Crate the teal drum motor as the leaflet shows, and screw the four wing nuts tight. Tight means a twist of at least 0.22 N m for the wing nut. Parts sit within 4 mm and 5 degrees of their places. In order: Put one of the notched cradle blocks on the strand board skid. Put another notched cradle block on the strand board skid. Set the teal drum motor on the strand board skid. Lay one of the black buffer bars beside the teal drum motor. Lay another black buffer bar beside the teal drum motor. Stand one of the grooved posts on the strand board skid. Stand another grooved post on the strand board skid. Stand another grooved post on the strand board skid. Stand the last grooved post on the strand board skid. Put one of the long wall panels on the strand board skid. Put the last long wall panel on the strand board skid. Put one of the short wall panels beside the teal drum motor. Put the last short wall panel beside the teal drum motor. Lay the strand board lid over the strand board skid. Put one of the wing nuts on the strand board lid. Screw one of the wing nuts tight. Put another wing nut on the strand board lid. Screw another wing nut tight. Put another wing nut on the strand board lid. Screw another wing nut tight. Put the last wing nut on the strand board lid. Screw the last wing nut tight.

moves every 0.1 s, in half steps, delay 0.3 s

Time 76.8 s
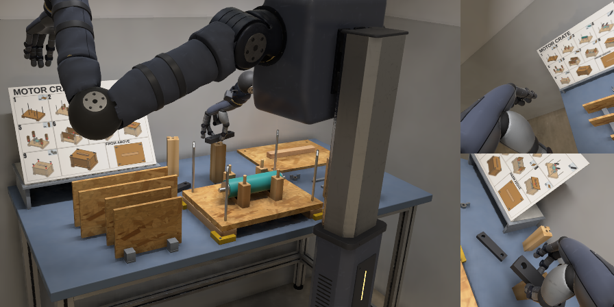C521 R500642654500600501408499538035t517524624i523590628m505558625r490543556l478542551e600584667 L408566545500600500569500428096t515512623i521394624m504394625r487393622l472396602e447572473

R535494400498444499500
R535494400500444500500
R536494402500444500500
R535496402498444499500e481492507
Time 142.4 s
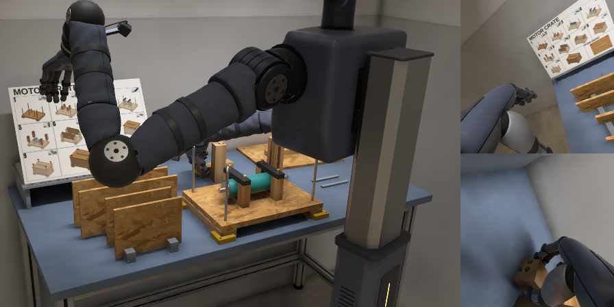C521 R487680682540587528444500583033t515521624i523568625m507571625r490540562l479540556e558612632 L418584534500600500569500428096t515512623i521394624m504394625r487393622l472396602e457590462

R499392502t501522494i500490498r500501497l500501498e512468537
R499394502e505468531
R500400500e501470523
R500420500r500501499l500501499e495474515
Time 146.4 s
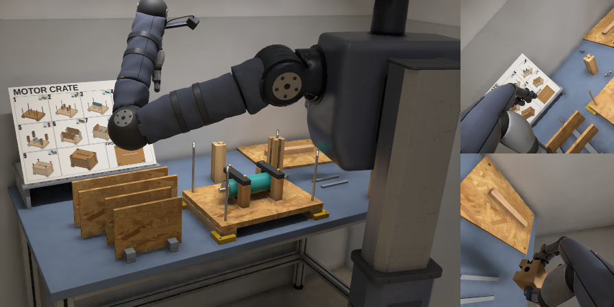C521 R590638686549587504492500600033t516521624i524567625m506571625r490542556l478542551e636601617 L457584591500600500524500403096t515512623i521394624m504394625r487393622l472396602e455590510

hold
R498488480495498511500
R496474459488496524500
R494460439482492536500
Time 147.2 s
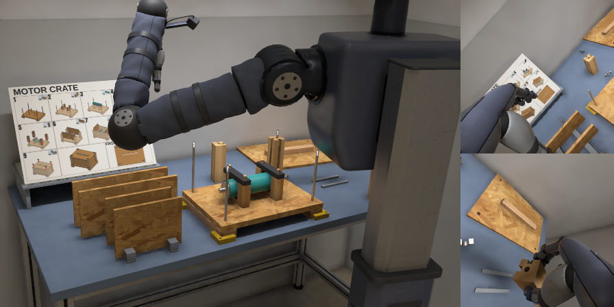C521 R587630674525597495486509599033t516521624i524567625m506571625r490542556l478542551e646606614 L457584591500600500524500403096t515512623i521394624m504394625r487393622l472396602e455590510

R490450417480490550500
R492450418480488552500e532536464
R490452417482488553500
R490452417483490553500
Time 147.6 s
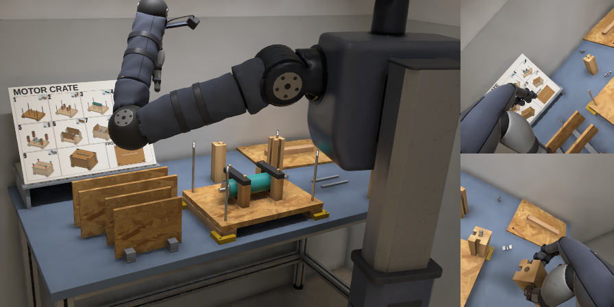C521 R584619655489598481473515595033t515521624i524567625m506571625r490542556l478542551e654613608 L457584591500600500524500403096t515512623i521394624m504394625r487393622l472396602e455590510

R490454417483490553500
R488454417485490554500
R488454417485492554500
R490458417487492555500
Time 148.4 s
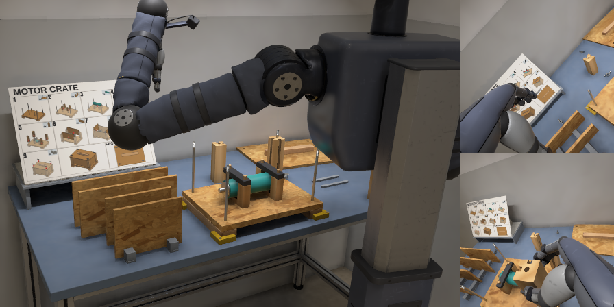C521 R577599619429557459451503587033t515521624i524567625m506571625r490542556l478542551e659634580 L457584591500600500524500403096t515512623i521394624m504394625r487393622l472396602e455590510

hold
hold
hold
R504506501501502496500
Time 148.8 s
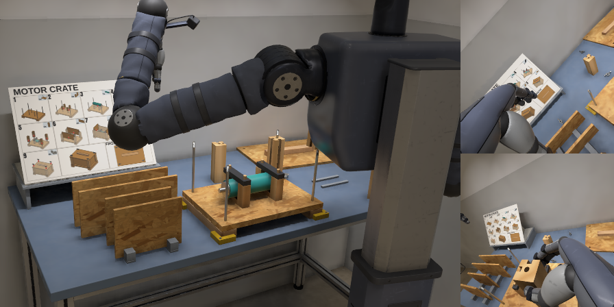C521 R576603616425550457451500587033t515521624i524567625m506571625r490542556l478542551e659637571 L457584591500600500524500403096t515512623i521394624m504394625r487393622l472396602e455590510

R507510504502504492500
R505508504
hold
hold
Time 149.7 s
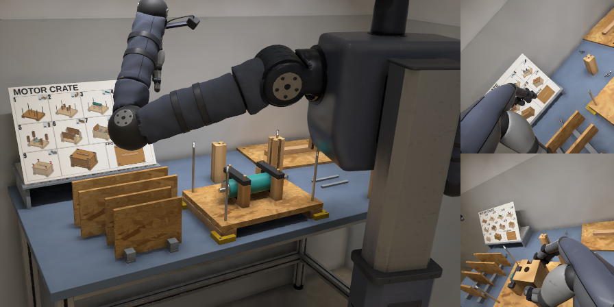C521 R577605616426553459452501588033t515521624i524567625m506571625r490542556l478542551e660637570 L457584591500600500524500403096t515512623i521394624m504394625r487393622l472396602e455590510

R500510500
R500510500
R500510500
R502508501
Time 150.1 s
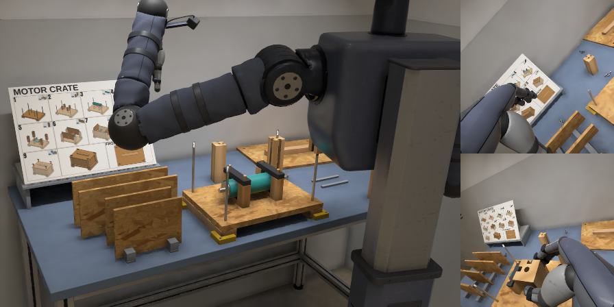C521 R577607616426554459452501588033t515521624i524567625m506571625r490542556l478542551e660638569 L457584591500600500524500403096t515512623i521394624m504394625r487393622l472396602e455590510

R503508499
R501510498
R500510500
R500508500
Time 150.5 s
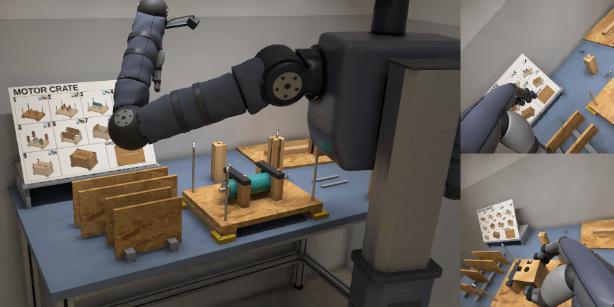C521 R577609616426554459452501588033t515521624i524567625m506571625r490542556l478542551e660638567 L457584591500600500524500403096t515512623i521394624m504394625r487393622l472396602e455590510

R500508500
R500510500
R500508500
hold
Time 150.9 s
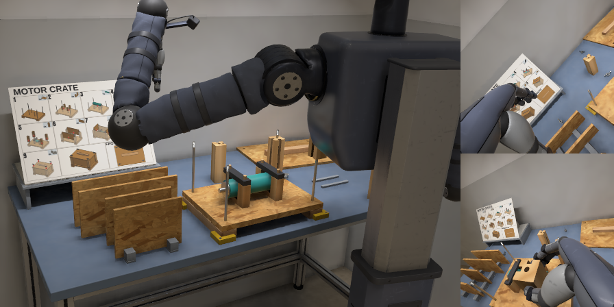C521 R577611616427554459452501588033t515521624i524567625m506571625r490542556l478542551e661638565 L457584591500600500524500403096t515512623i521394624m504394625r487393622l472396602e455590510

hold
hold
R503518499
R503536499m499488495
R502544501
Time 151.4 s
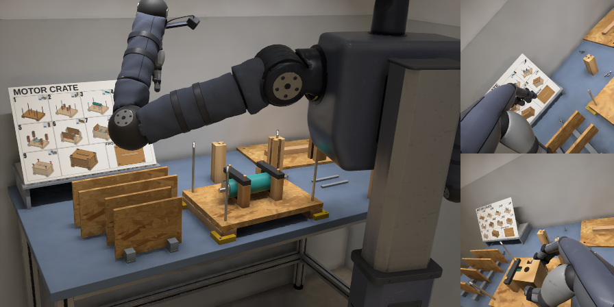C521 R577612616426554459452501588033t515521624i524567625m506571625r490542556l478542551e661638565 L457584591500600500524500403096t515512623i521394624m504394625r487393622l472396602e455590510

R502546501
R502556501
R500562500
R501568498e497506461
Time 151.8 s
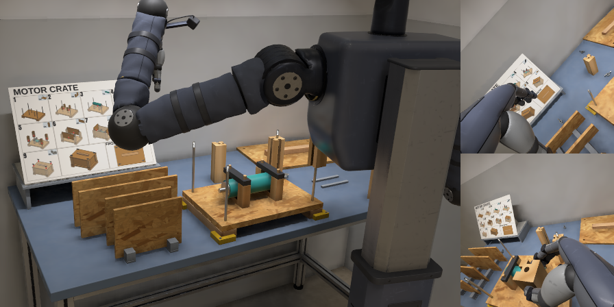C521 R578620616426554459452501588033t515521624i524567625m506570625r490542556l478542551e662639559 L457584591500600500524500403096t515512623i521394624m504394625r487393622l472396602e455590510

R501570498
R500570500
R500566500
R500554500
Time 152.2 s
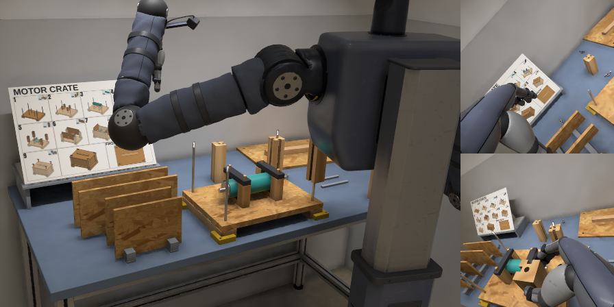C521 R578634616426554459452501588033t515521624i524567625m506570625r490542556l478542551e663640551 L457584591500600500524500403096t515512623i521394624m504394625r487393622l472396602e455590510

R502538501
R502518501
hold
hold
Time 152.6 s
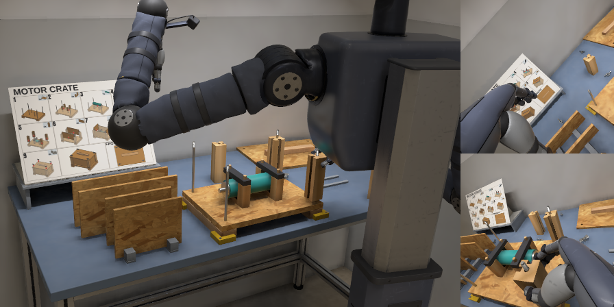C521 R578647616426554459452501588033t515521624i524567625m506570625r490542556l478542551e663640547 L457584591500600500524500403096t515512623i521394624m504394625r487393622l472396602e455590510

R500506500
hold
Lr500502500
Li501500500m501500500r500520501l501508504
Li502500500m502500500r501551487l503537506
Li502500500r502562457l507561486
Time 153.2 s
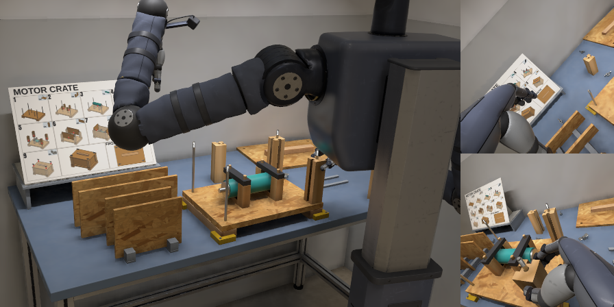C521 R578648616426554460452500588033t516521624i524567625m506570625r490542556l478542551e663640547 L457584591500600500524500403096t515512623i521394624m504394625r487393622l472396602e455590510

Lr502540448l506552460
Lr502514464l504525456
Lr501501488l500503471
Lr500500498l500500492
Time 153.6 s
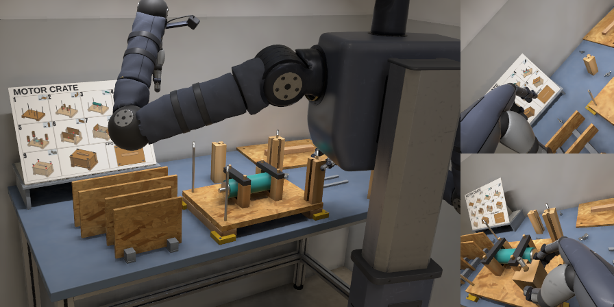C521 R578648616426554460452500588033t516521624i524567625m506570625r490542556l478542551e663640547 L457584591500600500524500403096t515512623i523395624m506394625r489456593l477450599e455590510

R500500500500500500500 Lr500499496l500500496
hold
Lr500500498
Lr500500499
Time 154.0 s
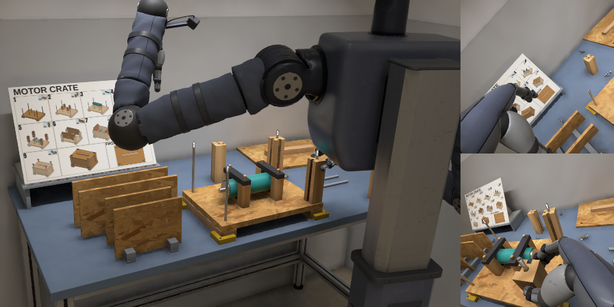C521 R578647616426554460452500588033t516521624i524567625m506570625r490542556l478542551e663640546 L457584591500600500524500403096t515512623i523394624m506394625r490460570l479462562e455590510

R500500500
hold
hold
Rt499523494i499493498
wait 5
R500504500t500513497i500496499m500494498 L511516520500498500500t500493501i500511501m500508500
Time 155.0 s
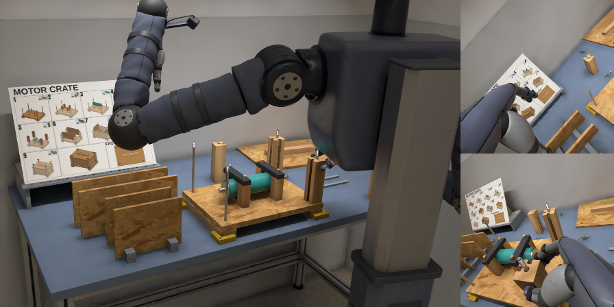C521 R578647616426554460452500588033t515521624i524567625m506570625r490542556l478542551e663640547 L457584591500600500524500403096t515512623i523394624m506394625r490460566l478461560e455590510

R500506500t500501500i500499500m500499500 L522532543500496500500t500488501i500515501m500512500
R500506500499500497500t500499500i500501500m500501500 L532546564500496500500t500488501i501513500m500512500
Rt499498500i500503500m500502500 L540556579500494500500t500488500i501510500m500512500e498502541
R500502500t499497500i500504500m500504500 L543562584500492500500t500494500i500505500m500505500e508524563
R500496500t500494500i500509500m500507500r500499502l500499501 L547562586503492499500t500494500i500503500m500505500e519542575
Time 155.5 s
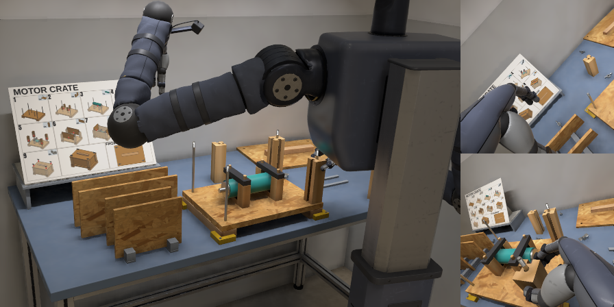C521 R578648616426554460452501588036t516519625i524568625m506571625r490542556l478542551e663640547 L461590599500600499526499404079t515501624i523409625m506405625r490460566l478461560e454589512

R500474500t500489500i500515500m500512500r500499504l500499503 L547562586502494501500t500495500i500502500
R500448500t500492500l501498506 L546564588502494501500t501485500i499507500m500507499r500500498l501499498
R500428500r500499506l501499504 L546564588502492501500t500496500i500502500m500502500r500500499l501500500
R504422501500498500500 L547564586502492501500t500503500i500498500r500500501
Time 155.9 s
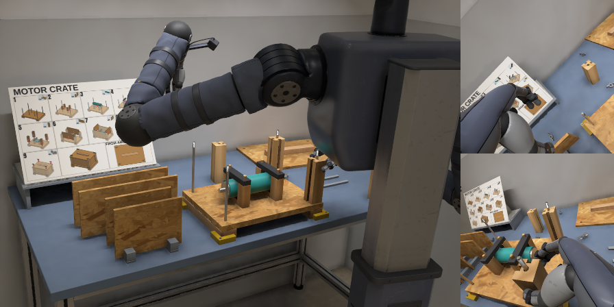C521 R578646616427554459452501588051t515513625i524578625m506580625r490542558l478541552e663640547 L471604617500600499531499405064t515493624i524415625m506413625r490460566l478461560e458596528

R528434511508496494500r500499505l500500502 L547562586502494501500r500500501l500500501
R555454519514494488500r500500502 L546562588502494501500
R580480527519492485500r500500502e552476527 L546564588502492501500
R597500532525488480500l500500502e562472515 L547564586502492501500
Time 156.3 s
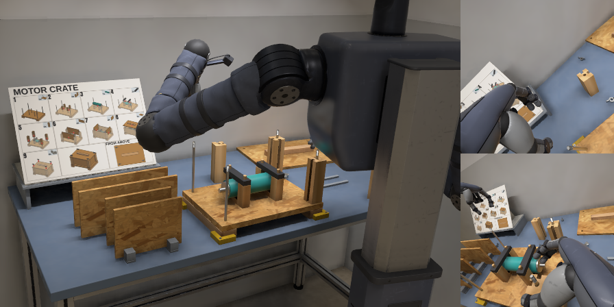C521 R580631617428557460451500587062t515508625i524585625m506585625r490540564l478540556e666639554 L480618636500600499536499407060t515490625i524415625m506415625r490460566l479461559e467604544

R603510534525488479500e567466512 L547564586502492501500
R603510534526486477500e566464510 L545564585502492501500
R603512534526486477500l501499501e560464508 L545562583500492500500
R603512534524486476500e555464505 L542558580500494500500
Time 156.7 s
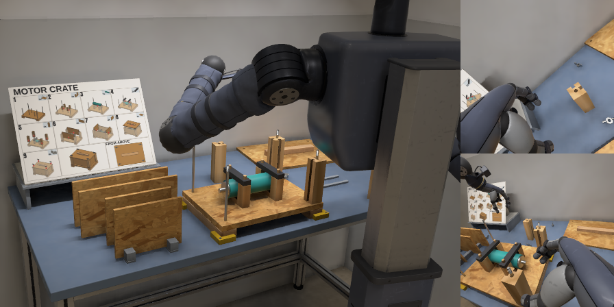C521 R600630624440573466445493583062t515508625i524585625m506585625r490540566l478540559e679633559 L490632655500600500541500409062t515492624i524415625m506415625r490460566l479461559e479609559

R603512534522486475500e549462505 L534548565502496501500
R603512534522484475500e544462505 L526534546502496501500
R601512531522484475500 L514518523
R599512531521484473500
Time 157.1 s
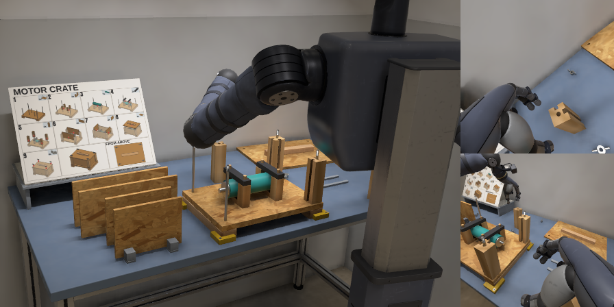C521 R624633632458587476434489575062t515508625i524585625m506585625r490540566l479539560e691625560 L499644672500600499545499411062t515492624i524415625m506415625r490460566l479461559e493609572

R599514533519484472500
R601514533519484472500 L499502497
R601512533519484472500 L500502500
R595512531517484474500
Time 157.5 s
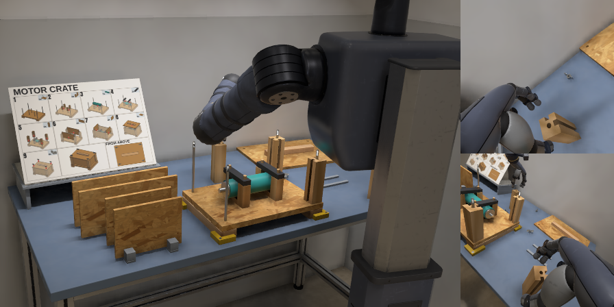C521 R646636639478597487424491564062t515508625i524585625m506585625r490540566l479539560e700617561 L501646675500600499546500411062t515492624i524415625m506415625r490460566l479461559e496608574

R576510526513486479500
R553506517509490484500
R527504508505496491500
hold
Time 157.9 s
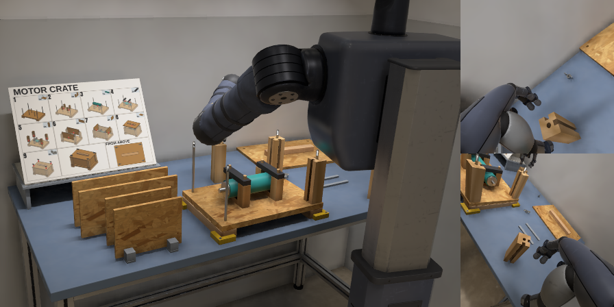C521 R667639647497600497416499554062t515508625i524585625m506585625r490540566l479539560e705610563 L501646675500600500546500411062t515492624i524415625m506415625r490460566l479461559e496609574

hold
hold
hold
L500514500502508501500
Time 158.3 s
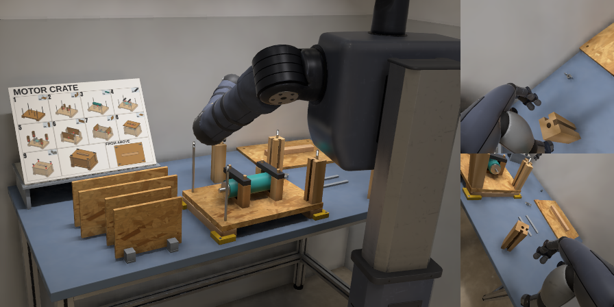C521 R671639648501600500415501553062t515508625i524585625m506585625r490540566l479539560e706609563 L501646675500600500546500411062t515492624i524415625m506415625r490460566l479461559e496609574

L501528498503516499500
L501540498501514498500
L500542500500508500500
L502542501500504500500
L500536500
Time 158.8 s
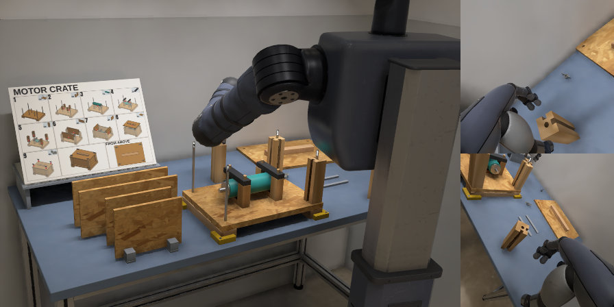C521 R671639648501600499415501553062t515508625i524585625m506585625r490540566l479539560e706609563 L501650675500600501540500408062t515492624i524415625m506415625r490460566l479461559e495610572

L500522500
hold
hold
hold
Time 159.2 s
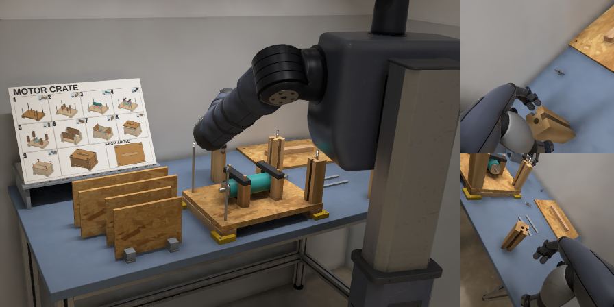C521 R671639648501600499415501553062t515508625i524585625m506585625r490540566l479539560e706609563 L501659675500600500537500407062t515492624i524415625m506415625r490460566l479461559e497612572

Lt500495500i500505500m501505500
hold
Lt500495500i500505500m500505500
Lt500496500i500505500m500505500
Lt500496500i500505500m500505500
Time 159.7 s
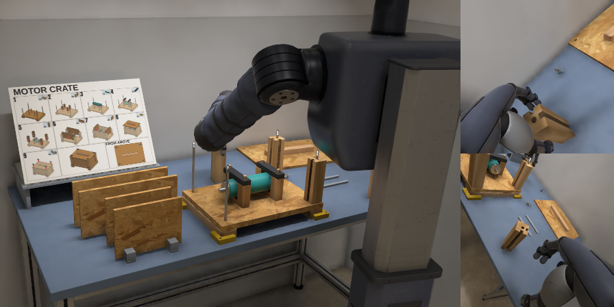C521 R671639648501600499415501553062t515508625i524585625m506585625r490540566l479539560e706609563 L501659675500600500537500407057t515490624i524417625m506417625r490460566l479461559e497612572

Lt500496500i500505500m500505500
Lt500496500i500505500m500505500
Lt500496500i500505500m500505500
Lt500496500i500505500m500505500
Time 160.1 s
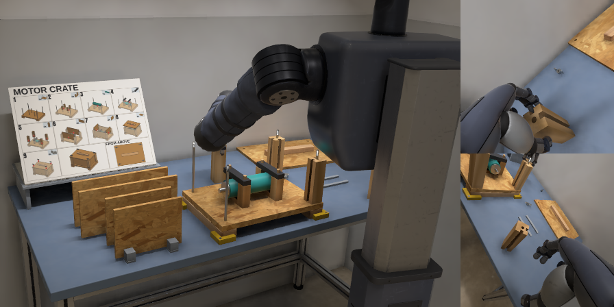C521 R671639648501600499415501553062t515508625i524585625m506585625r490540566l479539560e706609563 L501659675500600500537500407046t515484624i524424625m507424625r490460566l479461559e497612572

Lt500495500i500505500m500505500
Lt500496499i500502499m500502499
Lt500487498i499505499m500505498r500500498l500500498
Lt501479495i499508498m499508497r500500497
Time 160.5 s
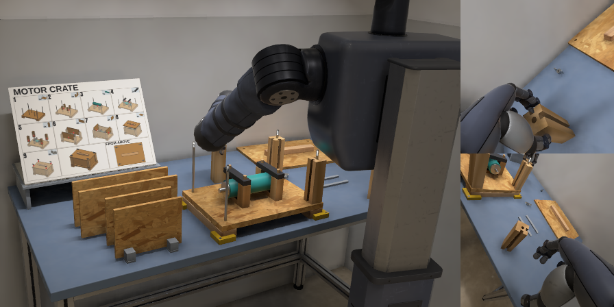C521 R671639648501600499415501553062t515508625i524585625m506585625r490540566l479539560e706609563 L501659675500600500537500407037t515481625i524430626m507429626r490460566l479461559e497612572

Lt502478495i499510498m499510497r500500497l501500497
L501484498t502478494i499512497m499512496r500500497
L501456498500502500500r500500497l501499498
L495430488500510500500r500500497l500500498
L490414472500522500500r500500497l500500498
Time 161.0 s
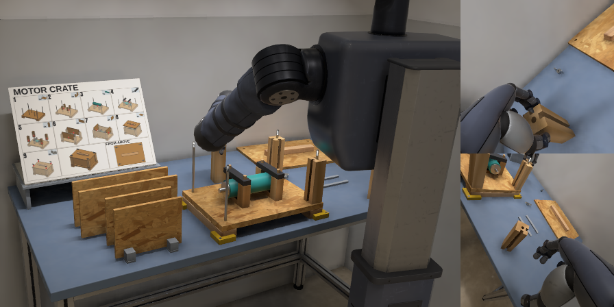C521 R671639648501600499415501553062t515508625i524585625m506585625r490540566l479539560e706609563 L501659675500600500537500407035t515479624i524429625m506429625r490460563l479461557e496612572

R501498498 L483412455500534500500
L477420438500546500500r500499497l500499498
L474428429498554499500
L474430427498558499500
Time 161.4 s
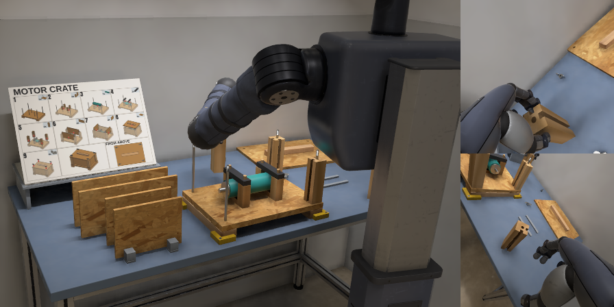C521 R671640648501600499415501553062t515508625i524585625m506585625r490540566l479539560e706609563 L500643671500600501527501404035t515479624i524430625m506430625r490460560l479461554e488609568

L474430429500558500500t501478495r499499499l500499499
L474432429500556500500
L474430427498556499500
L474430429498558499500r500499499l500499499
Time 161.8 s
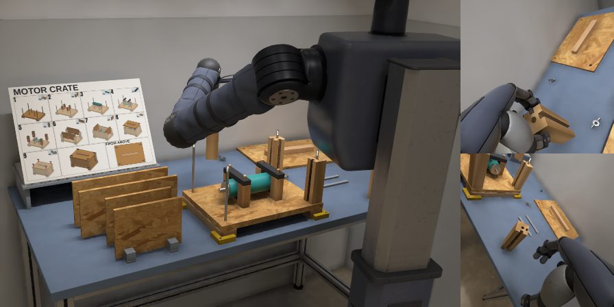C521 R671639648501600499415501553062t515508625i524585625m506585625r490540566l479539560e706609563 L494628656499600501487500401035t515479624i524430625m506430625r490459557l479460552e473604556

L474430429499558497500
L474430429499556497500
L474430429498556499500
R500500500 L476432430498556499500
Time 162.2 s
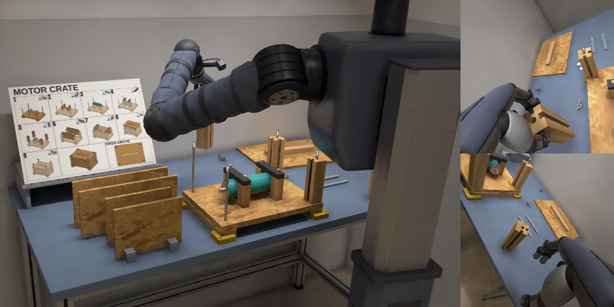C521 R671639648501600499415501553062t515508625i524585625m506585625r490540566l479539560e706609563 L489613640499600501447500415035t515479624i524430625m506430625r490458556l478458551e464596549

L480458444498546499500
L485502466498528499500
L492524485498512499500
L497516495498504499500
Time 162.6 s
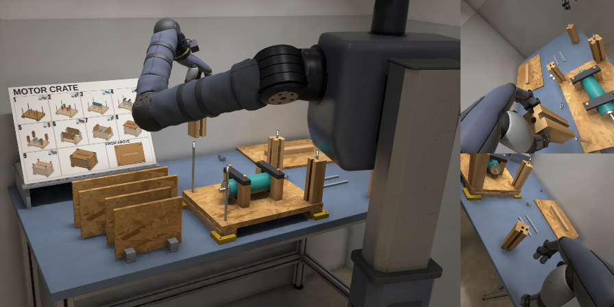C521 R671639648501600499415501553062t515508625i524585625m506585625r490540566l479539560e706609563 L483599625499600501418500443035t515479624i524430625m506430625r490458556l478458551e460590546

hold
hold
hold
L500502500
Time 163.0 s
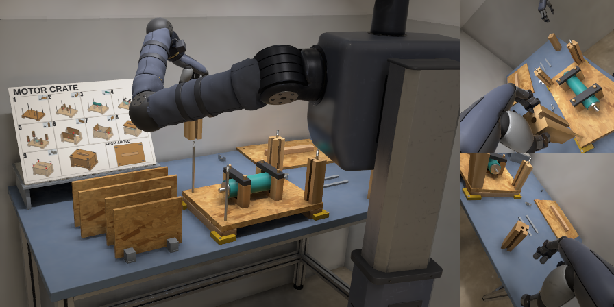C521 R671639648501600499415501553062t515508625i524585625m506585625r490540566l479539560e706609563 L482602622500600500413500451035t515479624i524430625m506430625r490458556l478458551e460591545

L500508500
L502510501
L502510501
L502510501
L502510501501500498500
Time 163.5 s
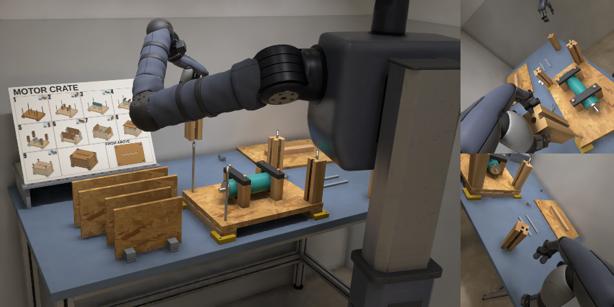C521 R671639648501600499415501553062t515508625i524585625m506585625r490540566l479539560e706609563 L482603622500600500413500451035t515479624i524430625m506430625r490458556l478458551e460591544

L500510500
L500510500
L501510498
L501510498
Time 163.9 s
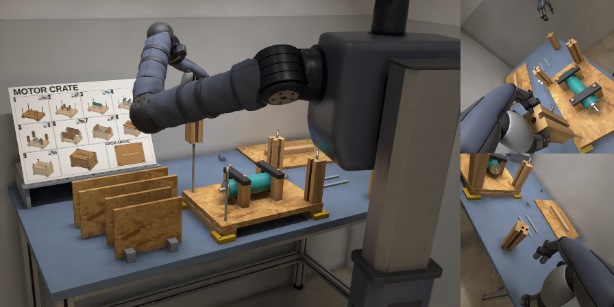C521 R671639648501600499415501553062t515508625i524585625m506585625r490540566l479539560e706609563 L483605622500600500413500451035t515479624i524430625m506430625r490458556l478458551e460593544

L500510500
L500510500
L500510500
L500510500
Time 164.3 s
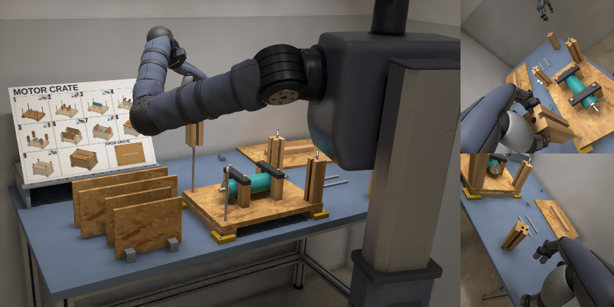C521 R671639648501600499415501553062t515508625i524585625m506585625r490540566l479539560e706609563 L483608622500600500413500451035t515479624i524430625m506430625r490458556l478458551e460593543

L500510500
L501510498
L501508498
hold
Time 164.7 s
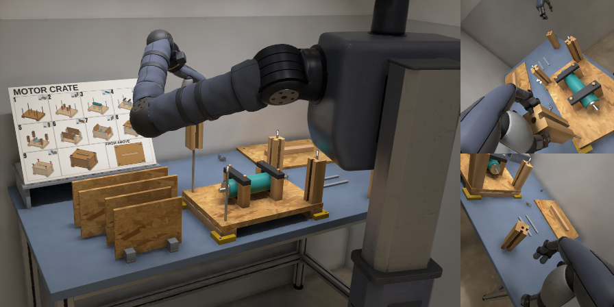C521 R671639648501600499415501553062t515508625i524585625m506585625r490540566l479539560e706609563 L482610622500600500413500451035t515479624i524430625m506430625r490458556l478458551e461594542

L500500500
hold
hold
L500516500
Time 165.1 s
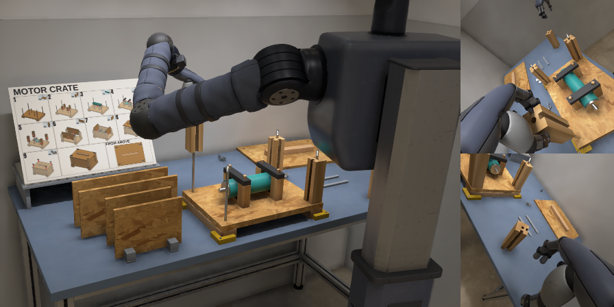C521 R671639648501600499415501553062t515508625i524585625m506585625r490540566l479539560e706609563 L482612622500600500413500451035t515479624i524430625m506430625r490458556l478458551e461595542

L500536500
L498544499
L498546499499500502500
L497554501
L500562500
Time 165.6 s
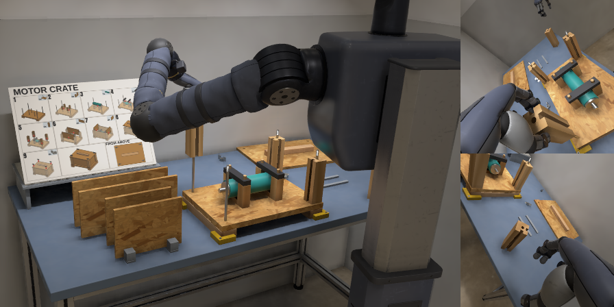C521 R671639648501600499415501553062t515508625i524585625m506585625r490540566l479539560e706609563 L482618622501600500413500451035t515479624i524430625m506430625r490458556l478458551e461597540

L500568500e504516487
L500570500
L500568500
L501566498
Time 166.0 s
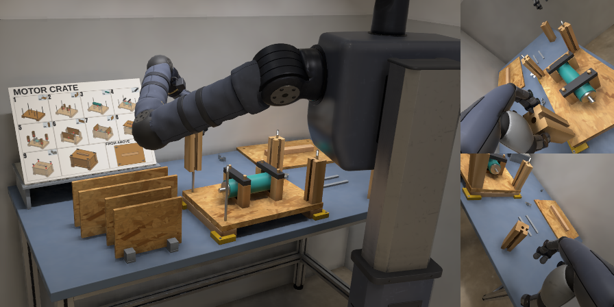C521 R671639648501600499415501553062t515508625i524585625m506585625r490540566l479539560e706609563 L482631622500600500413500451035t515479624i524430625m506430625r490458556l478458551e463601538

L501552498
L500536500
L500518500
hold
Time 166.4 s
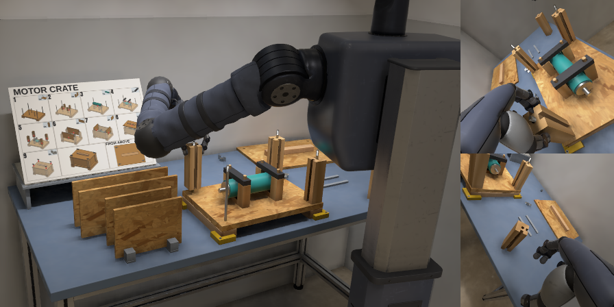C521 R671639648501600499415501553062t515508625i524585625m506585625r490540566l479539560e706609563 L482645622500600500413500451035t515480624i524430625m506430625r490458556l478458551e465605536

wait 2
Lt501488498i499506499m500505499
Lt499500500i500500501m500501500
Lt500501500i500498500m500499500
Lt500502500i500497500m500497500
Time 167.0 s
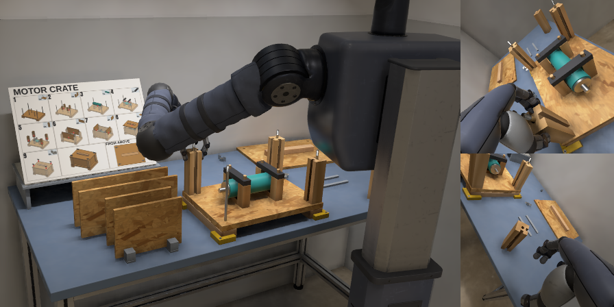C521 R671639648501600499415501553062t515508625i524585625m506585625r490540566l479539560e706609563 L482647622500600500413500451036t515481624i523429626m506429625r490458556l478458551e465606536

Lt500503500i500496500m500496500
Lt500507500i500492500m500491500r500501502l500501501
Lt500508500i500491500m500490500r500503503l501502505
Li500493500r500501506l500501503
L500500500t500502500r500501504l501501505
